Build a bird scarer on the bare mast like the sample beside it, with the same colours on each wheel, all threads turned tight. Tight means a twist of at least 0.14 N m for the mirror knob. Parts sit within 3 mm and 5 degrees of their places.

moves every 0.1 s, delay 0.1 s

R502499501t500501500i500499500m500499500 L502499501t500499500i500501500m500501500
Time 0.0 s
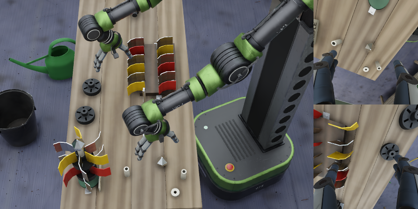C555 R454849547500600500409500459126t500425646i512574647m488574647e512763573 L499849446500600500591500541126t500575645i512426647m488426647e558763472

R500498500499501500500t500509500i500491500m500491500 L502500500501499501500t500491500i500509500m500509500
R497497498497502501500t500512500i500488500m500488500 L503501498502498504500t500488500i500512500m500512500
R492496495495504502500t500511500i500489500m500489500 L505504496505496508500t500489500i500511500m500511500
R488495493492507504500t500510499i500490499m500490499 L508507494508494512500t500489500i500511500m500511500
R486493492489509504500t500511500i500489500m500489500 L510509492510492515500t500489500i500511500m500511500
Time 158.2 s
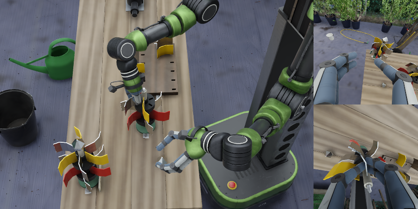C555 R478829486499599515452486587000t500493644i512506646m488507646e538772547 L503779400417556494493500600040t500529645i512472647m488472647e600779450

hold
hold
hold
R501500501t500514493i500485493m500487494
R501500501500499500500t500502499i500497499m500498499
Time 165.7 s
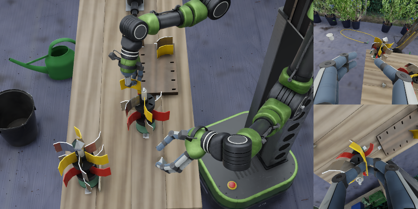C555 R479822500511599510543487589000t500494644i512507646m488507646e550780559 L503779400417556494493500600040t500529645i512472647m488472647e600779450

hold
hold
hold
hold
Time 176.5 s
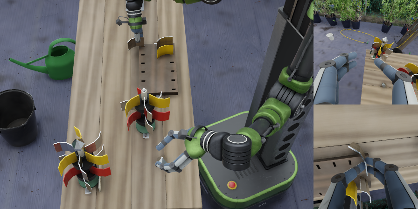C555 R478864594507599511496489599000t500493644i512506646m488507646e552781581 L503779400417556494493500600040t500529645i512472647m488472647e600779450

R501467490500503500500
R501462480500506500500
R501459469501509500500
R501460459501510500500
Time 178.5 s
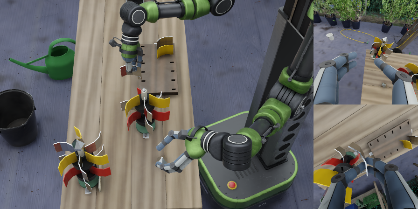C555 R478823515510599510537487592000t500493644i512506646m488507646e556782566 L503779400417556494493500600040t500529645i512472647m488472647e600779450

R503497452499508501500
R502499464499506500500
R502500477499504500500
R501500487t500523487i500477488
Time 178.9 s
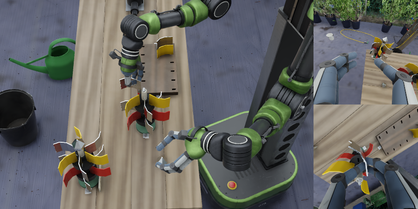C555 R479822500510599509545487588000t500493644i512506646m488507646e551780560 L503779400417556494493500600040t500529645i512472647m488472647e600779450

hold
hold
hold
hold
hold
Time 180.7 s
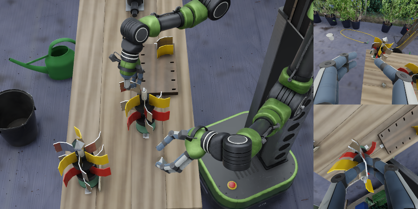C555 R478822497510599509547488587000t500493644i512506646m488507646e550779558 L503779400417556494493500600040t500529645i512472647m488472647e600779450

R499502497
R500502499
R501504500
R501505501
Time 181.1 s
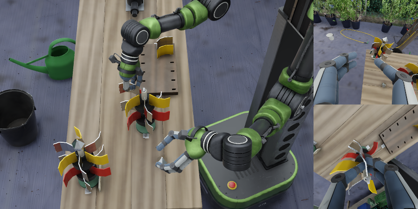C555 R478823496509599509549488586000t500493644i512506646m488507646e550779558 L503779400417556494493500600040t500529645i512472647m488472647e600779450

R501506502
R501505502
hold
R500502501
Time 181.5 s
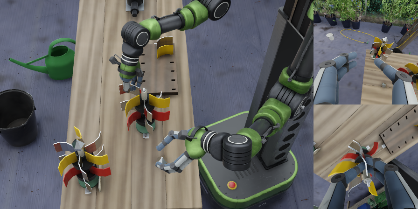C555 R478825496509599509549488586000t500493644i512506646m488507646e551779558 L503779400417556494493500600040t500529645i512472647m488472647e600779450

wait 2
R501499501
Rt500523487i500477487m500479489
R501502501
R501507501
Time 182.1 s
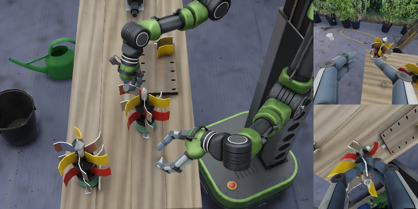C555 R478826496509599509549488586000t500493644i512506646m488507646e551779558 L503779400417556494493500600040t500529645i512472647m488472647e600779450

R500509499500494500500
R499508496500486500500
R498505493500475500500
R498502489500466500500
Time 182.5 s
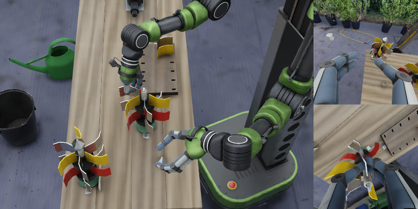C555 R478828496508599509545488589000t500493644i512506646m488507646e550779558 L503779400417556494493500600040t500529645i512472647m488472647e600779450

R499501487500458500500
R500499485499453500500
R502499485499452499500
R504499485499453499500
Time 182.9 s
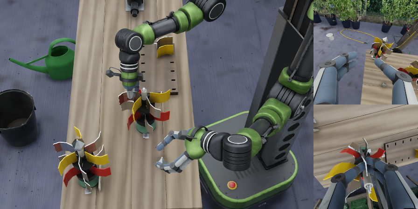C555 R477829492505599512511487599000t500493644i512506646m488506646e545777554 L503779400417556494493500600040t500529645i512472647m488472647e600779450

R505499487499458500500
R506499489499465500500
R505499494499476500500
R503499497500486499500
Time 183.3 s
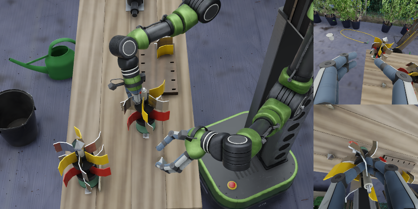C555 R478829487498599512457488589000t500493644i512506646m488506646e540774549 L503779400417556494493500600040t500529645i512472647m488472647e600779450

hold
hold
R501499501500500500500
hold
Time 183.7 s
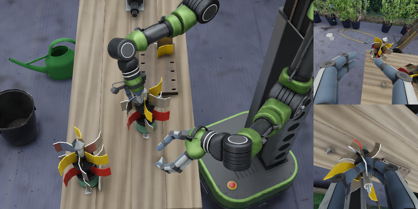C555 R478829486497599512446488583000t500493644i512506646m488506646e539773548 L503779400417556494493500600040t500529645i512472647m488472647e600779450

Rt500515492i500484492m500486493
R500500502t500504499i500496499m500497499
Rt500499500i500501500m500501500
R500497502t500498500i500503500m500502500
R501492502t500497499i500503499m500503499
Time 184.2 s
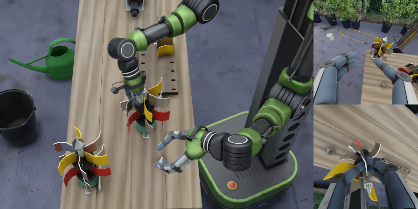C555 R478829486497599512446488584000t500491645i512508647m488508646e539773548 L503779400417556494493500600040t500529645i512472647m488472647e600779450

R501484502t500495500i500506500m500505500
R500477504500501500500t500488500i500511500m500511500
R499471511500503500500t500491501
R499468520500506500500
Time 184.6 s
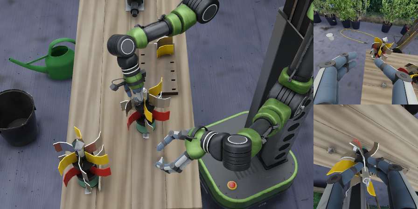C555 R478824486497599512447488584015t500483645i512515647m488515646e539773548 L503779400417556494493500600040t500529645i512472647m488472647e600779450

R500470531500509500500
R502477540500511500500t500499500
R505487547500512500500
R509498553500512499500
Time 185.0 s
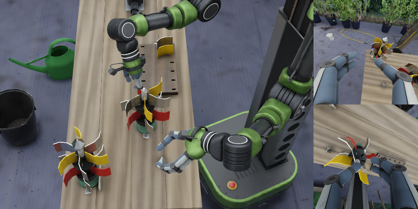C555 R478815496498599512455489589023t500480645i512520647m488520646e541775552 L503779400417556494493500600040t500529645i512472647m488472647e600779450

R512508555500511499500
R515515556501511499500
R517521556501510499500
R519525556501509499500
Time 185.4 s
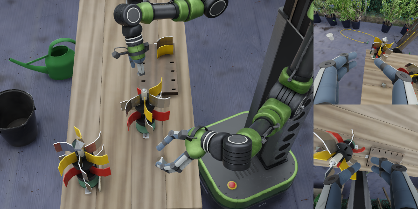C555 R482817513501599512467489594024t500479645i512520647m488520646e549780562 L503779400417556494493500600040t500529645i512472647m488472647e600779450

R521528556501508499500
R522530555501508500500
R522530554501507500500
R522531553500507500500
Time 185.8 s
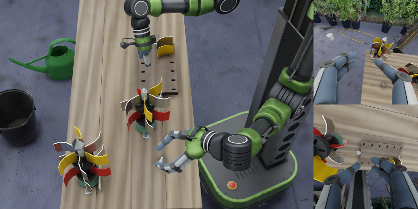C555 R488827531503599512476489596024t500479645i512520647m488520646e561783570 L503779400417556494493500600040t500529645i512472647m488472647e600779450

R522531553500507499500
R523532554500506499500
R524533554501506499500
R525533555501506500500
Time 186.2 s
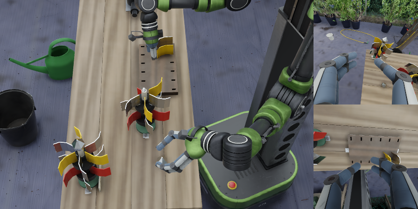C555 R495837549504599512483489598024t500479645i512520647m488520646e574784575 L503779400417556494493500600040t500529645i512472647m488472647e600779450

R525533554501506500500
R525532554501506500500
R525532553501505500500
R524530551501505500500
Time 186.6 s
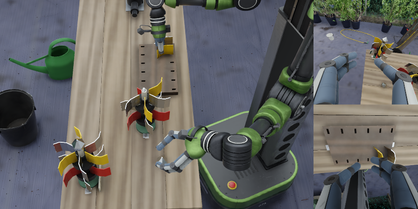C555 R503848566505599512490489599024t500479645i512520647m488520646e584783575 L503779400417556494493500600040t500529645i512472647m488472647e600779450

R522527545
R517521537500503500500
R513516527
R509510518501502500500
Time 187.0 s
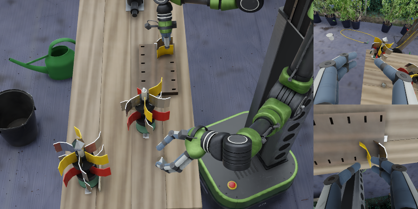C555 R510856580506599511494489599024t500479645i512520647m488520646e588783572 L503779400417556494493500600040t500529645i512472647m488472647e600779450

R505505510
hold
R501500502
hold
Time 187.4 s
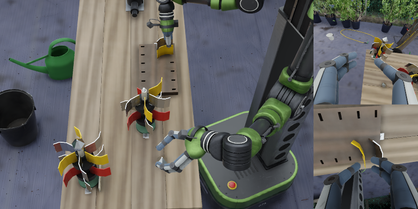C555 R511858584506599512495488599024t500479645i512520647m488520646e588782570 L503779400417556494493500600040t500529645i512472647m488472647e600779450

hold
R501503500t500504500i500495500m500496500
R500508500499500499500
R500514499t500504500i500495500
R500519499t500504500i500495500m500496500
R501519499t500504500i500495500m500496500
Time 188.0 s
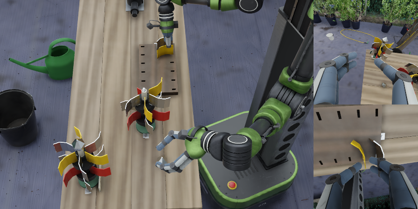C555 R511860584507599512495489599016t500483645i512515647m488516646e587783571 L503779400417556494493500600040t500529645i512472647m488472647e600779450

R501515500t500504500i500495500m500496500
R501509501t500505500i500495500m500496500
Rt500504500i500495500m500496500
Rt500505500i500495500m500496500
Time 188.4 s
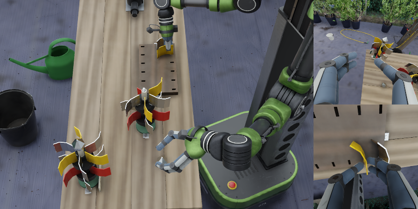C555 R511865583507599511495489599008t500487645i512511647m488513646e586783571 L503779400417556494493500600040t500529645i512472647m488472647e600779450

Rt500505500i500495499m500496500
Rt500500501i500499499m500496500
Rt500499500m500496500
R501498500t500506497i500494498m500497499
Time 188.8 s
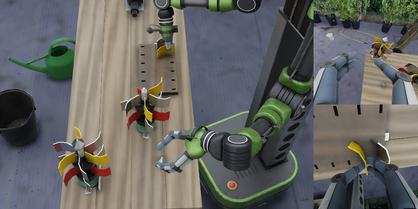C555 R511866583507599511495489599000t500491646i512507647m488509647e585783571 L503779400417556494493500600040t500529645i512472647m488472647e600779450

R501496500t500518491i500486494m500490495
R500489500500501500500t500526485i500480490m500483491
R500482500t500527483i500478488m500481489
R499473497500502500500t500526484
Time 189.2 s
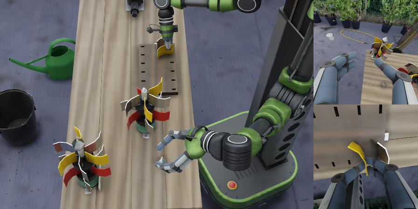C555 R511865583507599511496489599000t500493645i512506646m488507646e586783571 L503779400417556494493500600040t500529645i512472647m488472647e600779450

R498466492500503500500
R494461483500506501500t500525485m500481490
R490458473500509501500
R486459464500510501500
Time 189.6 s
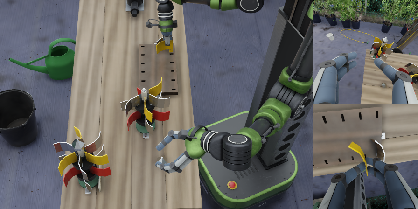C555 R510855581507599511499489599000t500493644i512506646m488507646e588782571 L503779400417556494493500600040t500529645i512472647m488472647e600779450

R484461457500510500500
R482463452500510500500
R480465449500510500500
R478467445500510501500
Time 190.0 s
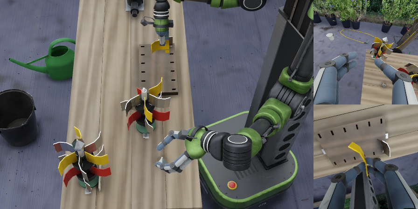C555 R505842568508599511510488599000t500493644i512506646m488507646e589782574 L503779400417556494493500600040t500529645i512472647m488472647e600779450

R478469442499510501500
R477471439499510501500
R477473437499510500500
R476476435500510500500
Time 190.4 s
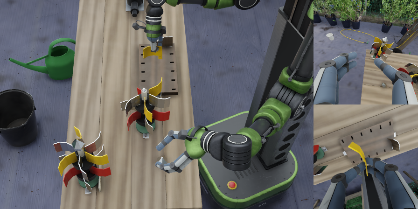C555 R497832549509599511521487597000t500493644i512506646m488507646e581783576 L503779400417556494493500600040t500529645i512472647m488472647e600779450

R476478434500510500500
R476481434499510501500
R477484435499510501500
R478488437499510501500
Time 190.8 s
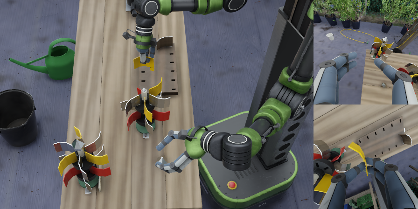C555 R490825531510599511531487594000t500493644i512506646m488507646e567784572 L503779400417556494493500600040t500529645i512472647m488472647e600779450

R480492439500510501500
R482496446500509501500
R486498455500508501500
R490500467
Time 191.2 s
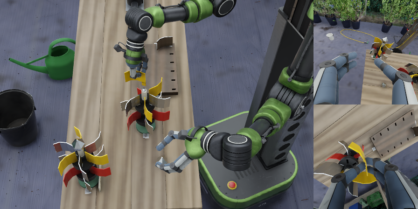C555 R482822508510599510542487590000t500493644i512506646m488507646e556781564 L503779400417556494493500600040t500529645i512472647m488472647e600779450

R494500478499504501500
R496500488
hold
hold
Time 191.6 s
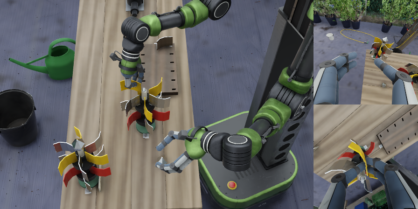C555 R479822498510599509547487587000t500493644i512506646m488507646e551780559 L503779400417556494493500600040t500529645i512472647m488472647e600779450

hold
hold
R501500501
hold
Rt500524486i500477488m500480489
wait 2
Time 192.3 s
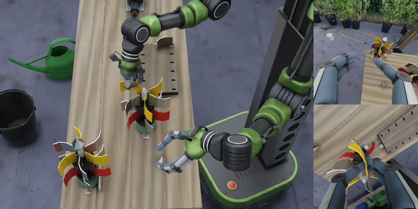C555 R479822498510599509547488587000t500493644i512506646m488507646e551780559 L503779400417556494493500600040t500529645i512472647m488472647e600779450

R500499500
R499500498500501500500
R498500496500502500500
R498501495500503500500
R499501497
